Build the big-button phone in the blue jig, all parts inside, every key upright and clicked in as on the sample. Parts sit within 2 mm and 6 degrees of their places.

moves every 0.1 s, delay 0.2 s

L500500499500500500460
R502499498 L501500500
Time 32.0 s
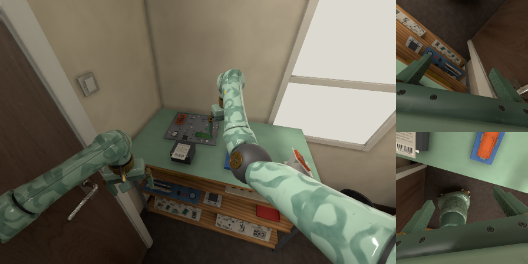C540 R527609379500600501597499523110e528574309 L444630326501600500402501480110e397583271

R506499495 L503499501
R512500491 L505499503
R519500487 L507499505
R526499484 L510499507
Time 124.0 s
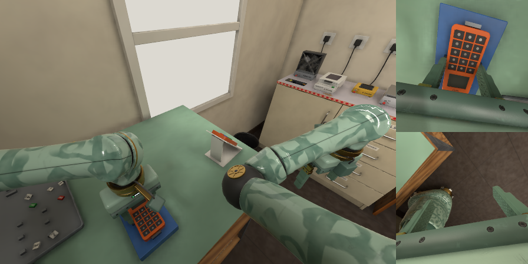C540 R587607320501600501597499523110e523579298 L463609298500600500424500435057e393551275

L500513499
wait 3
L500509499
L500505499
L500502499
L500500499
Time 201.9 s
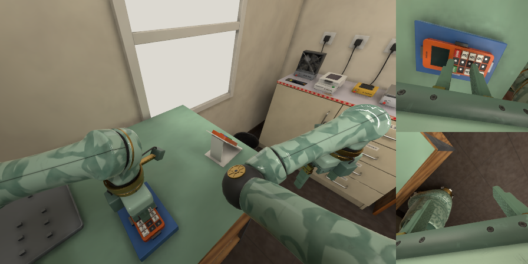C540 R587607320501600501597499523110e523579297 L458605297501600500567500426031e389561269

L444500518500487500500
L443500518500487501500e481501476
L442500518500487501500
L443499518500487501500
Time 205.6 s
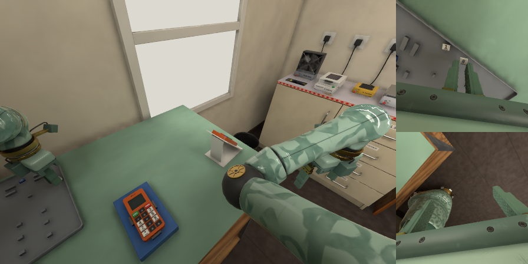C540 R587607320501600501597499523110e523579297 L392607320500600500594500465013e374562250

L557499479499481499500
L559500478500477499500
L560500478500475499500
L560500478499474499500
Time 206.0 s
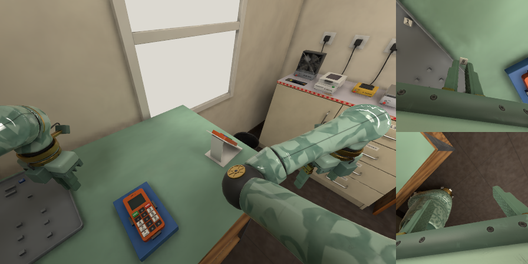C540 R587607320501600501597499523110e523579297 L414604312500600500599500490013e373558251

L561500478499473499500
L561499478500474499500
L561499477500476499500
L559499478499479499500
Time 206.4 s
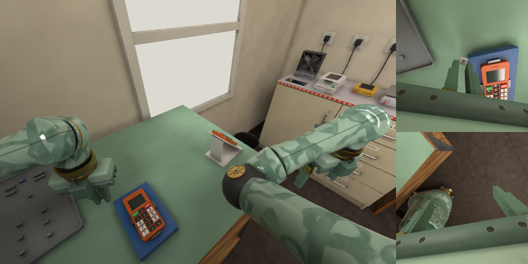C540 R587607320501600501597499523110e523579297 L440604302500600500596500529013e379555260

L556500479499482500500
L552500481500485500500
L541499485500489499500
L529499489500493499500
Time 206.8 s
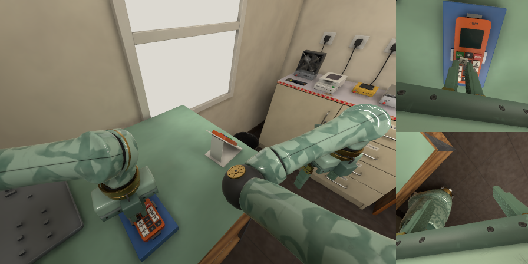C540 R587607320501600501597499523110e523579297 L465604292499600500582501557013e392550274

L516503494500496499500
L507505498
L502503499
hold
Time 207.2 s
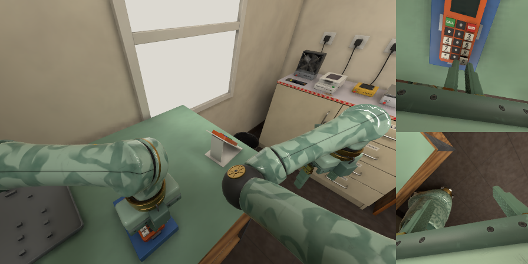C540 R587607320501600501597499523110e523579297 L476605288500600500576500564013e403548281

hold
hold
L500502499500501500500
L500505499500502500500
L500505499
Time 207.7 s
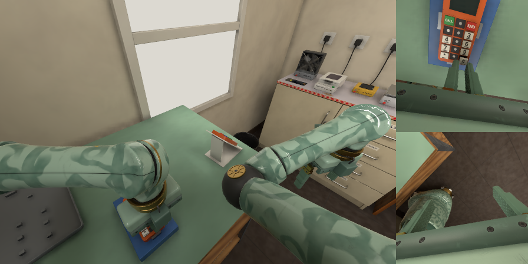C540 R587607320501600501597499523110e523579297 L476605288500600500577500564013e403549281

L500504499
L500505499
L499506500
L499506500
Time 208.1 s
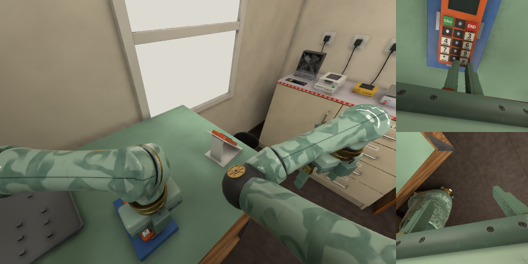C540 R587607320501600501597499523110e523579298 L476608288500600500578500563013e404551281

hold
L500503499
L500501499e500504500
L500500499e500504500
hold
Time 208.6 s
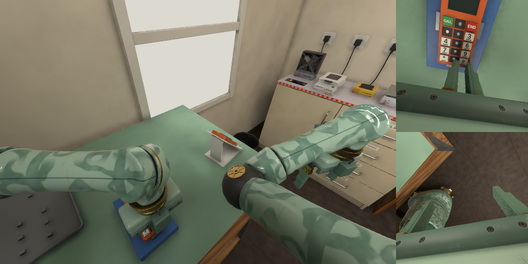C540 R587607320501600501597499523110e523579298 L476608288500600500578500563013e403551281

hold
hold
L500500500500500500510
L500500500500500500506
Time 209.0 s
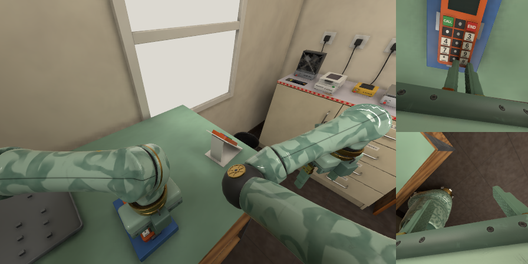C540 R587607320501600501597499523110e523578298 L476607288500600500578500563013e404552281

hold
hold
L499496500
L498490500
L489489503500503500500
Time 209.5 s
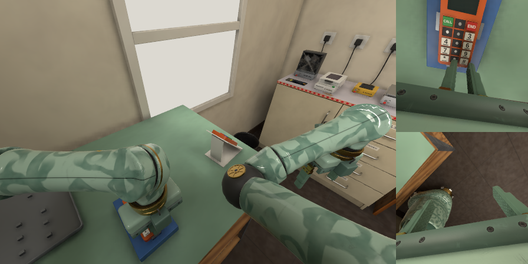C540 R587607320501600501597499523110e523578298 L476608288500600500578500563019e404552281

L476494509500506500500
L461498515500509500510
L449499520500513500500
L442500523500518500500
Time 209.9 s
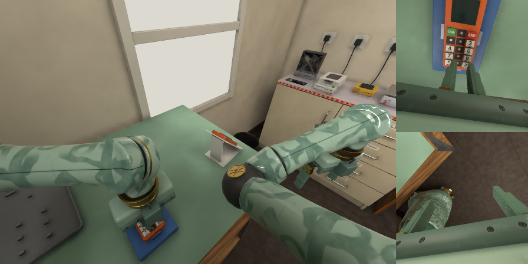C540 R587607320501600501597499523110e523578298 L471604290500600500580500559019e398550279

L440500523500521501500
L439500524500523501500
L440500524501525500500
L439500524501526500500e484512475
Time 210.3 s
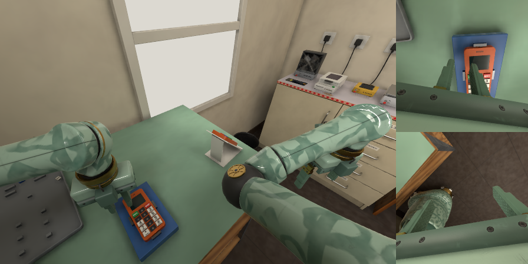C540 R587607320501600501597499523110e523578298 L446604300501600499593500537029e383553265

L439499523501525501500
L439499524500524501500
L441500524500521501500
L442501523501518501500
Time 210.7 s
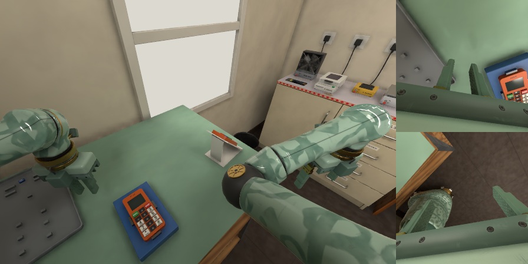C540 R587607320501600501597499523110e523578298 L420604311501600500600499499029e375558254

L444501522501515501500
L453506519501512501500
L466516514501508501500
L480519509501505501500
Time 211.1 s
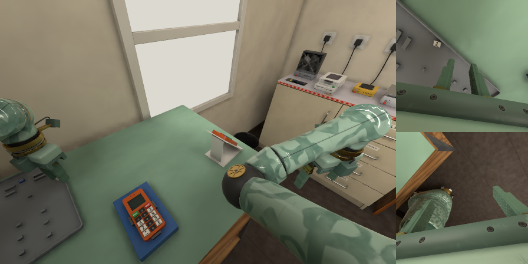C540 R587607320501600501597499523110e523579298 L394605322501600499596499471029e375560253

L491514504
L498507502
hold
L501500500500500500500
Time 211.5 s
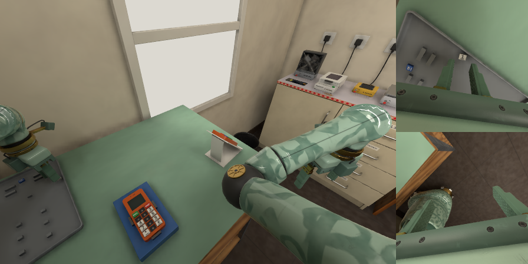C540 R587607320501600501597499523110e523579297 L384611326501600500593499463029e377563254

L501500500
hold
L501502500500500500491
L501505499
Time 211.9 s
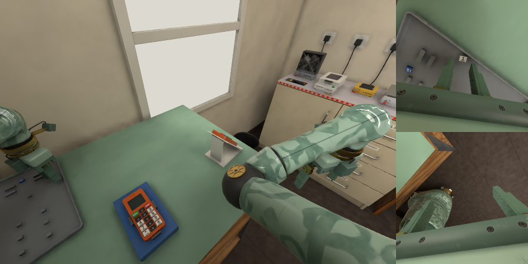C540 R587607320501600501597499523110e523579298 L383612326500600500593499463029e377564254

L500507499500501500500
L500506500
L500504500
hold
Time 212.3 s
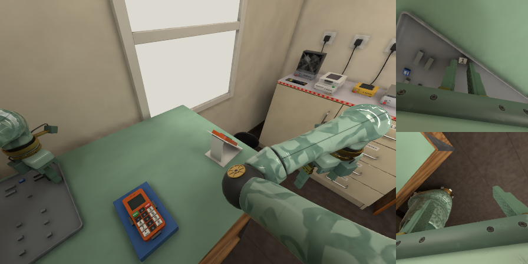C540 R587607320501600501597499523110e523579298 L384615326501600499593499462020e377565254

L500500499501500500480
hold
L500500499500500500500
hold
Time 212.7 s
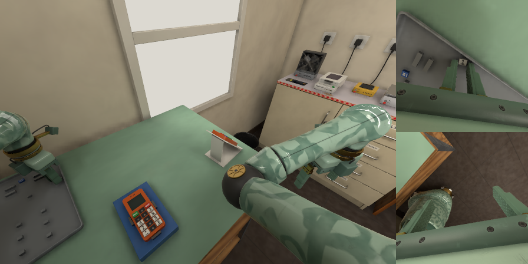C540 R587607320501600501597499523110e523579298 L384616326501600500592500462013e377565254

L501494500
L502484499500499500500
L509476496500497500500
L521472491500494500500
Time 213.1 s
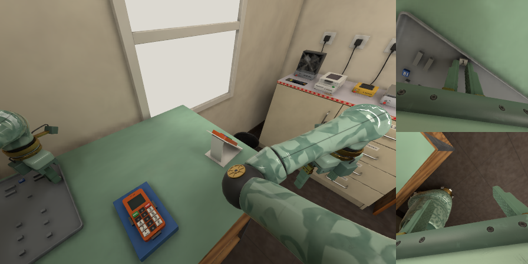C540 R587607320501600501597499523110e523579297 L384612326500600500593500463013e377564254

L535477484500489500500
L549489478499484500500
L558498475499479499500
L561500474499474499500
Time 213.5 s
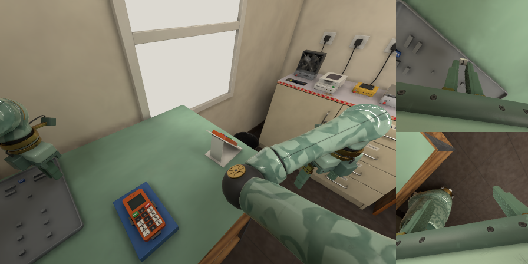C540 R587607320501600501597499523110e523579298 L395604321500600501597501475013e374560252

L561500473499472499500
L562500473500471499500
L562500473500471499500
L563500472499472499500
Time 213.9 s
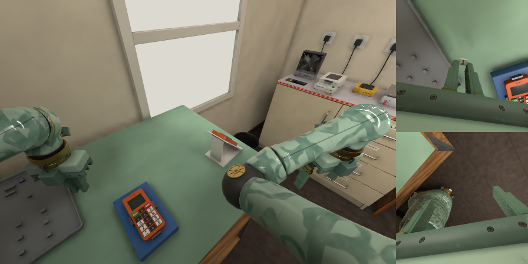C540 R587607320501600501597499523110e523579298 L421604310500600501599500513013e374557253

L560499473499475499500
L558499475499479499500
L552500478500483499500
L540500483500488499500
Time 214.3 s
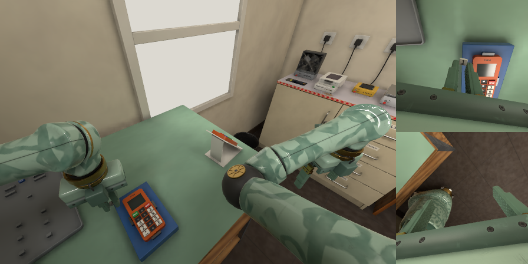C540 R587607320501600501597499523110e523579297 L447604298500600500586500551013e381553263

L525501488500493499500
L512504494500496499500
L505504498
L501502499
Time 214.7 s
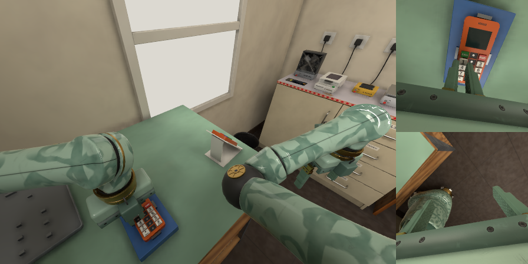C540 R587607320501600501597499523110e523579298 L462604291500600500577500564013e391551273

hold
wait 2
L500502500500499500500
L500504500500498500500
L500503500
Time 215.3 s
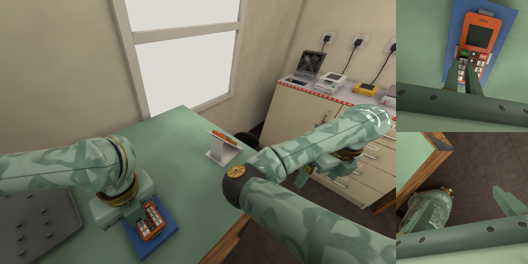C540 R587607320501600501597499523110e523579298 L463605291501600500576499564013e392551273

L501501499
L501500499
L500500499500500501510
L500500500500500501506
